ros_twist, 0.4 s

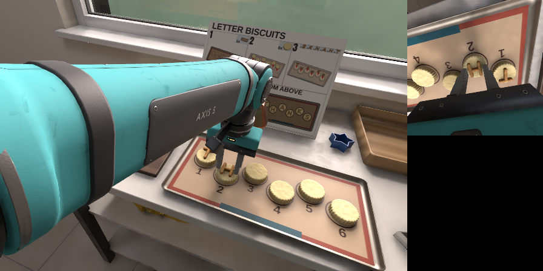R 573 -124 42, 0 1 -100, 5 100 1, 34. Camera 204 -164 448, 73 21 -65, 32 -95 4

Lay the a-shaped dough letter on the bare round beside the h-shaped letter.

twist: {linear: {x: 0.001, y: 0.002, z: -0.004}, angular: {x: 0.00, y: 0.00, z: 0.00}}
gripper: {position: 0.042}
